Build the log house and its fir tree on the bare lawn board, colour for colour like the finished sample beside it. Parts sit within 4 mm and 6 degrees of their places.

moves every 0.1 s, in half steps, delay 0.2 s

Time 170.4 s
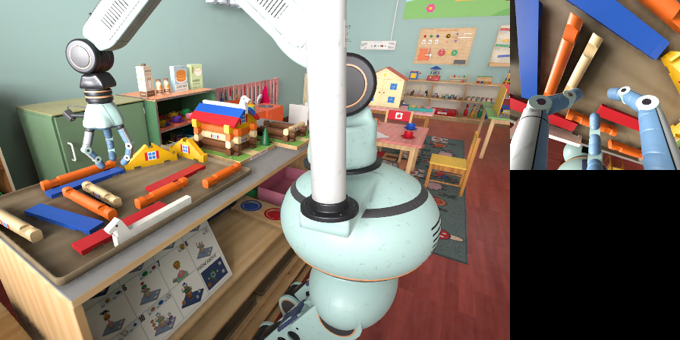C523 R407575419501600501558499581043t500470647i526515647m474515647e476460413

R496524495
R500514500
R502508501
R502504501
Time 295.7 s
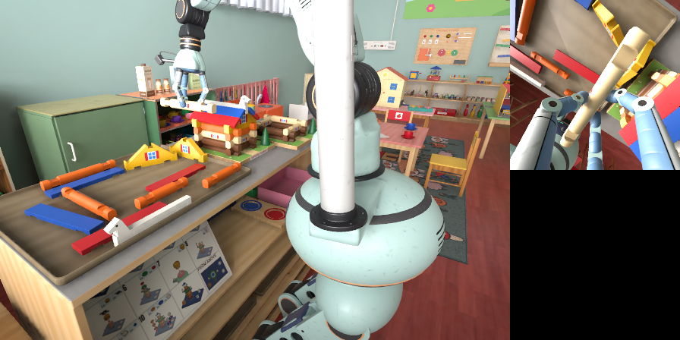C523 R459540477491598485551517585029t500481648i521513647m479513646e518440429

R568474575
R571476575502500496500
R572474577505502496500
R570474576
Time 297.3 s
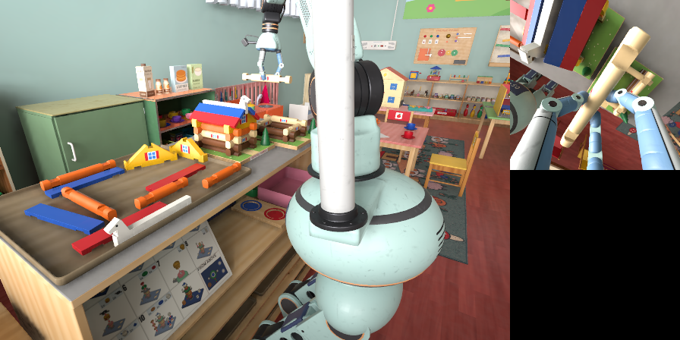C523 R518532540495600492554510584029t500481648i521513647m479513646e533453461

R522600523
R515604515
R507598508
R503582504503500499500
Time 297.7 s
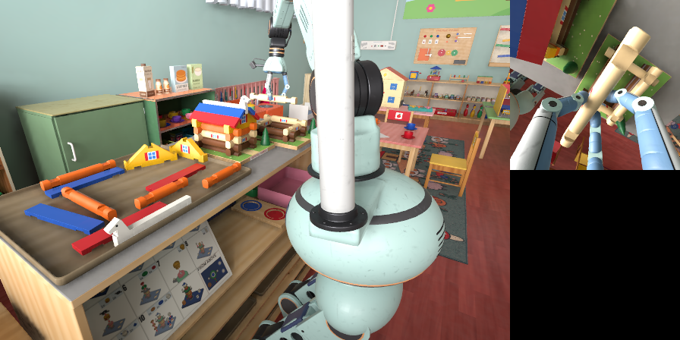C523 R524557546495600492554510584029t500481648i521513647m479513646e534461470

R502566501
R500544500
R500526500
R501512498
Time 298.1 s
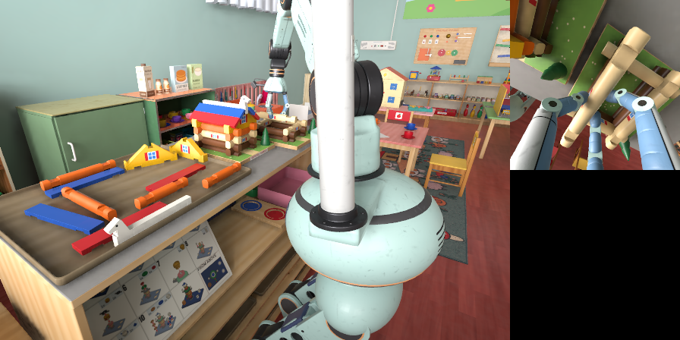C523 R524569547496600493554509584029t500481648i521513647m479513646e533466474

hold
hold
hold
hold
R499502502
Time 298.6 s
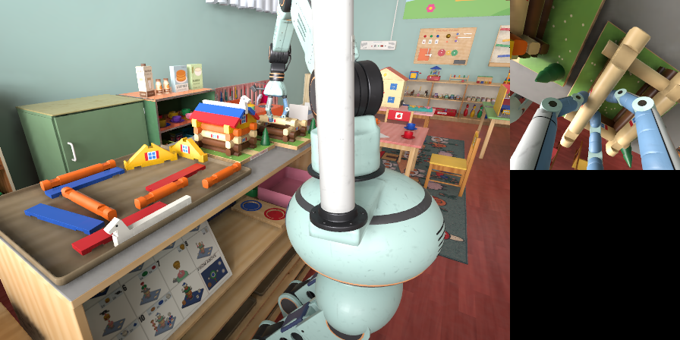C523 R524570546496600493554508584029t500481648i521513647m479513646e533467474

R500506500
R500506500
hold
hold
hold
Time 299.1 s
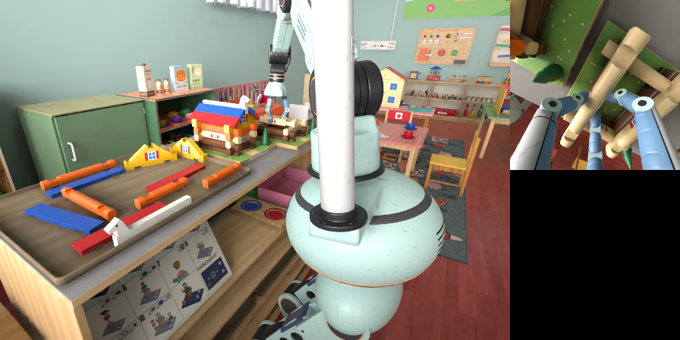C523 R524571547496600493554508584029t500481648i521513647m479513646e533467475

hold
R502500501507502495500
R501502503514502491500
R498502499512500495500
R498504499
R500506500
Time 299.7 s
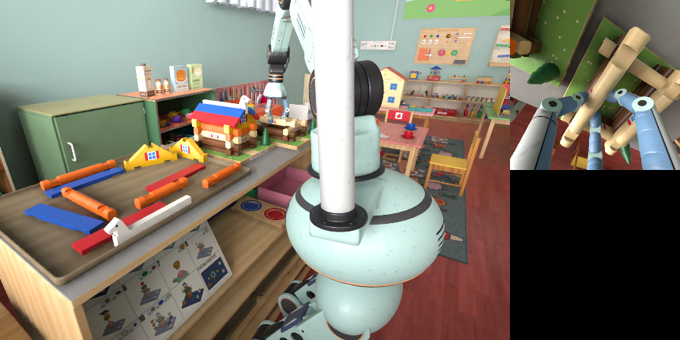C523 R524572547499600500555500584029t500481648i521513647m479513646e532465472

R502508501
R500508500
R500508500
R500508500
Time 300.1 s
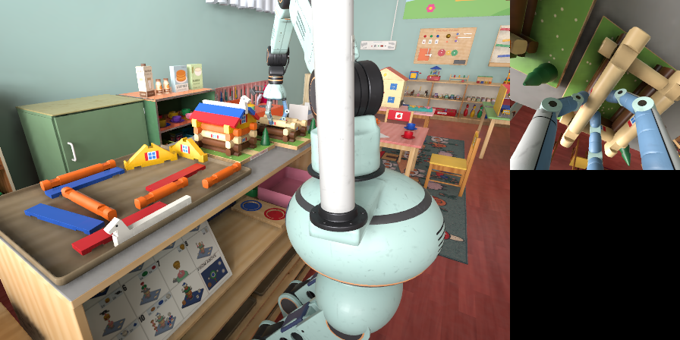C523 R524573547499600500555500584029t500481648i521513647m479513646e532465473

R500508500
R500508500
R500506500
R500504500
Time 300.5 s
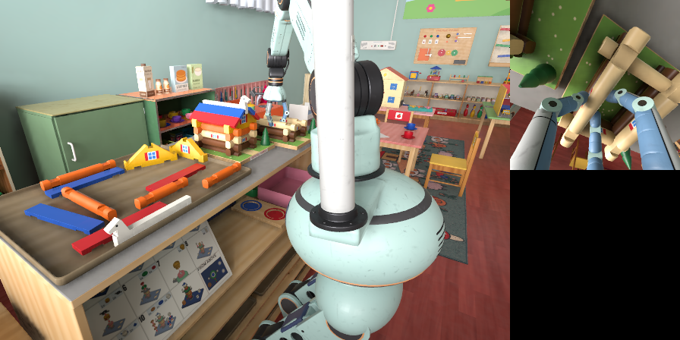C523 R524575547499600500555500584029t500481648i521513647m479513646e532466473

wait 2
Rt500505499i499499500m501499500
Rt500500499i499500500m501500500
Rt500498500i502501500m498501500
Rt500496500i504501500m496501500
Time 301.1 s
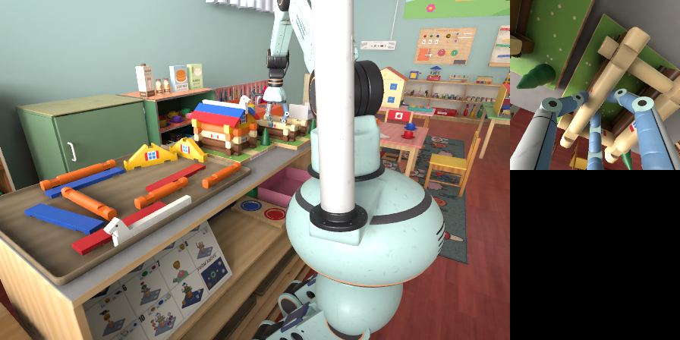C523 R524575547499600500555500584030t500481648i521514647m479514647e532466474

Rt500488499i509503500m491503500
Rt500488498i510503499m490503499
Rt500493499i505501500m495502500
Rt500499499i499498500m501499500
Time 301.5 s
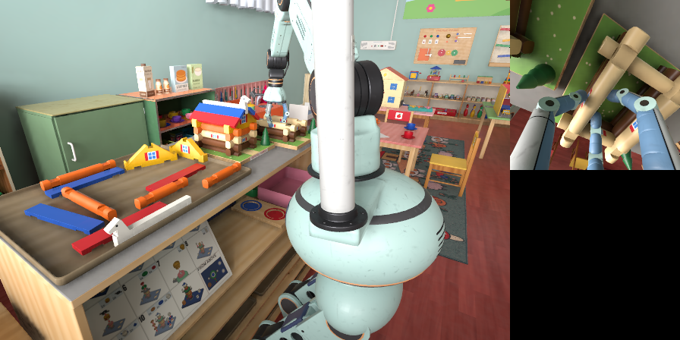C523 R524576547499600500555500584047t500470647i527517647m472517647e532466474

R502498501t500502500i496498500m504498500
R503498504
R503492504i498499500
R501478503m501499500
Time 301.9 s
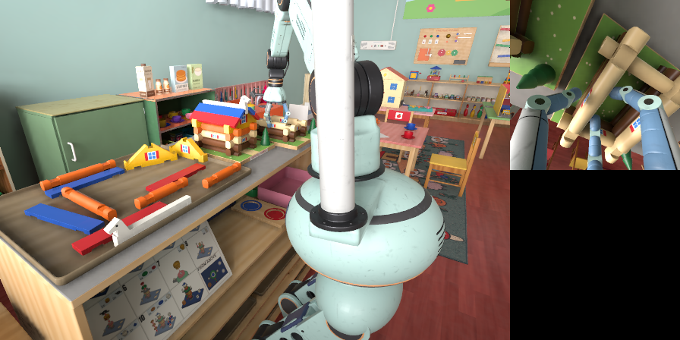C523 R525575547499600500555500584046t500469647i527516647m473516647e532466474

R500456500
R498432499
R497414496
R496400491
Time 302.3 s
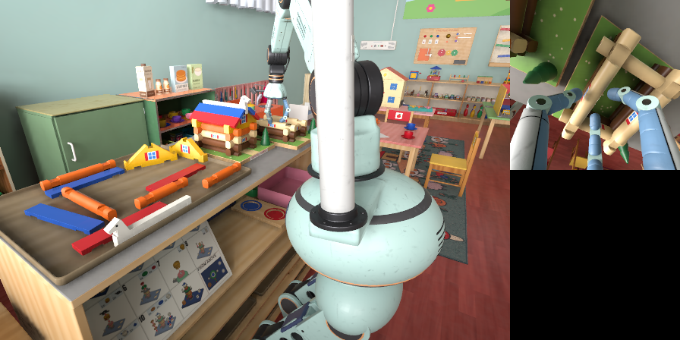C523 R525568548499600500555500584044t500470647i526515647m474515646e532462471

R491396484498496499500
R485396478498490499500
R479404468500484500500
R472410455500478500500
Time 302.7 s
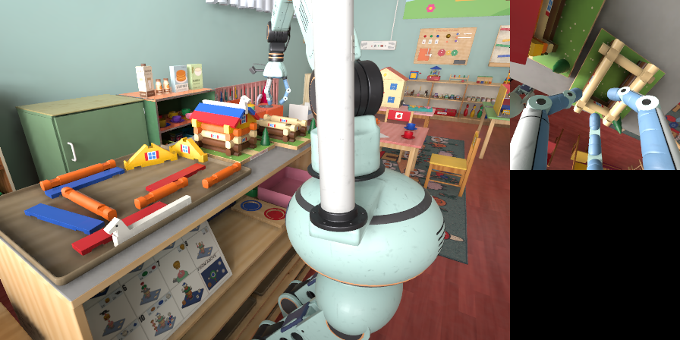C523 R523544544499600500552500586044t500470647i526515647m474515646e533454462

R463424439498474499500
R453446427498472499500
R445470416500470500500
R443494412500468500500
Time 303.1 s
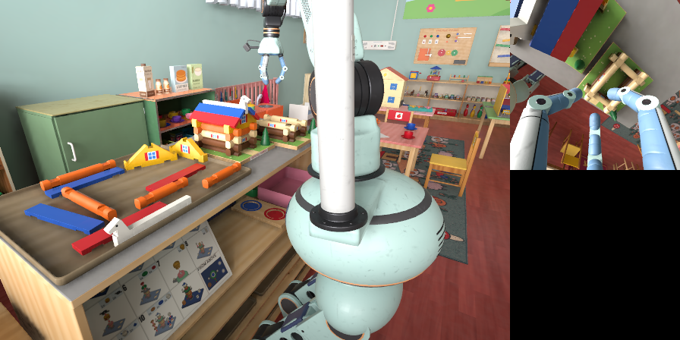C523 R515527532500600501535500594044t500470647i526515647m474515646e531444448

R444510411497468501500
R445518413497470501500
R443520412500468500500
R442522410500468500500
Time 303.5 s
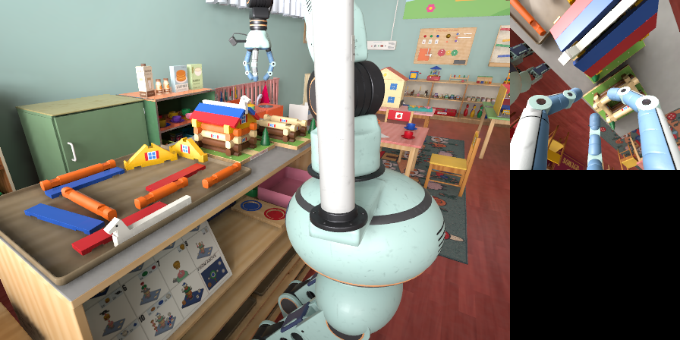C523 R502528512500600500512500599044t500470647i526515647m474515646e530438434

R444522411499470502500
R445520413497470501500
R443520412497470501500
R443522412499470502500
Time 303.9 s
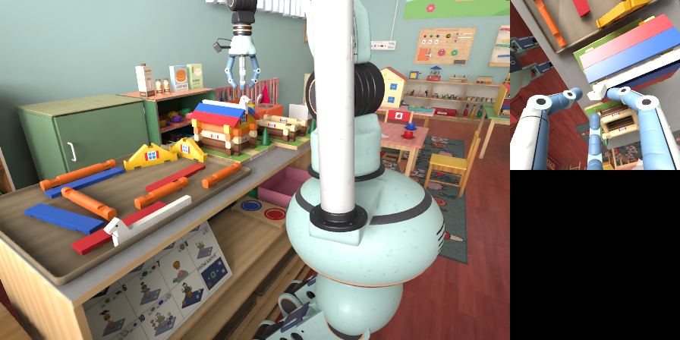C523 R491532495500600501490499600044t500470647i526515647m474515646e530435423

R443522412499468502500
R444522411500468500500
R445522413500470500500
R445520413497470501500
